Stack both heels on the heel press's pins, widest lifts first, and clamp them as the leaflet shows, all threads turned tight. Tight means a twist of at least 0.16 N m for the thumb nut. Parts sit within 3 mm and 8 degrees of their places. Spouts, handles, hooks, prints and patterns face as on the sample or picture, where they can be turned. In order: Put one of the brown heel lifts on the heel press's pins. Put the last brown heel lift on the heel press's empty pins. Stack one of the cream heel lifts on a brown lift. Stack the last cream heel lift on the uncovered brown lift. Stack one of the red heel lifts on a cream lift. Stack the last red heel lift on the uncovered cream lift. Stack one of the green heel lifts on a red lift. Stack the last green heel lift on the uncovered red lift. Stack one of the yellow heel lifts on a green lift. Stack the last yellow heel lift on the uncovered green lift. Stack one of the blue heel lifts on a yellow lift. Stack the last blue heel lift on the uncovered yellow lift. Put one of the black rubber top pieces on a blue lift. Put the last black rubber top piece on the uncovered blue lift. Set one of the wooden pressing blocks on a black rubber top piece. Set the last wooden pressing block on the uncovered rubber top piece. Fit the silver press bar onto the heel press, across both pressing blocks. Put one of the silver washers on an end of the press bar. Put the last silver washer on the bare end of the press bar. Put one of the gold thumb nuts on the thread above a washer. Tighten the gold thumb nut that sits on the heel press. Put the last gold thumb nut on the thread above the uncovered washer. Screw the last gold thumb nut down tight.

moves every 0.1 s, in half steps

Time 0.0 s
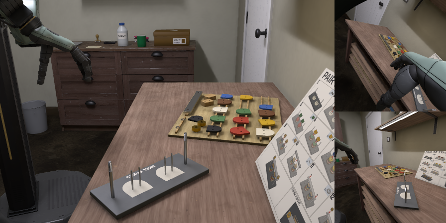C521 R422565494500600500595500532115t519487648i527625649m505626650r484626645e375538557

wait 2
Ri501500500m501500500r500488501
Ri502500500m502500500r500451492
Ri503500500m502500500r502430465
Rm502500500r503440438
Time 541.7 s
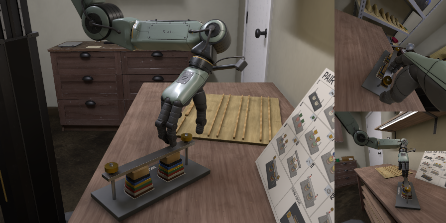C521 R513588437500600500422500438079t520507649i530606650m509605650r486549580e456524494

R500470500
R500462500500498500500
R497462503500494500500
R496470505500486500500
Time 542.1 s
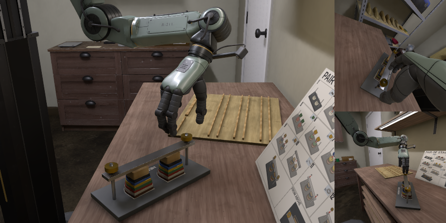C521 R513581437500600500423500436079t520507649i530606650m509605650r486549580e455524494

R493476505500478500500
R492474506500472500500
R488474508500468500500
R488474508500466500500
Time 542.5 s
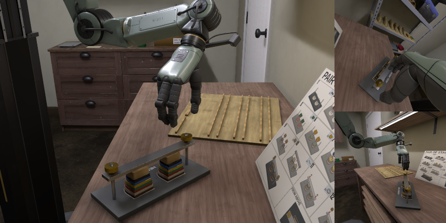C521 R511575438500600500438500422079t520507649i530606650m509605650r486549580e448528498

R489476509500466500500
R489476509500464500500
R488478508500464500500
R488480508500466500500
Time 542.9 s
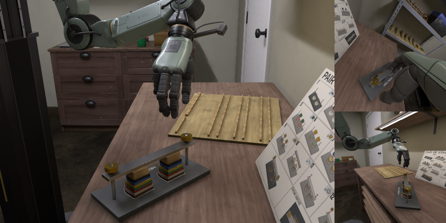C521 R508569440500600500462500408079t520507649i530606650m509605650r486549580e439532502

R489482509500466500500
R489484509500466500500
R491488508500470500500
R490494505500476500500
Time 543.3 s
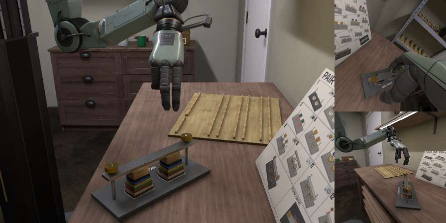C521 R506566442500600500487500401080t520507649i530606650m509605650r486549580e431534505

R495500503500482500500
R497504503500490500500
R499506502500496500500
R499506502500498500500
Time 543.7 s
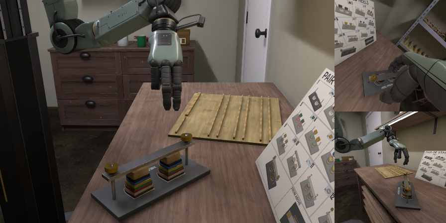C521 R505566443500600500496500400080t520507649i530606650m509605650r486549580e427535506

R499502502500498500500
R500500500
hold
hold
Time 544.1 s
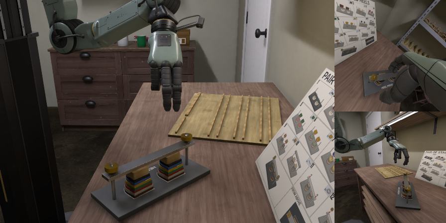C521 R505567443500600500497500400080t520507649i530606650m509605650r486549580e427535506

hold
hold
hold
hold
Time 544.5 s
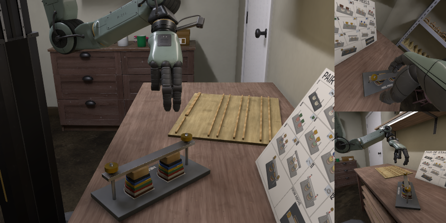C521 R505567443500600500497500400080t520507649i530606650m509605650r486549580e427535506

hold
hold
hold
hold
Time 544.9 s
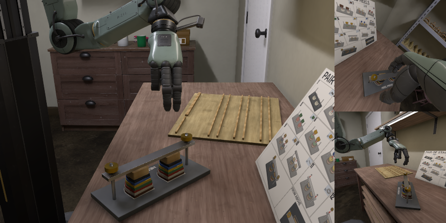C521 R505567443500600500497500400080t520507649i530606650m509605650r486549580e427535506

done
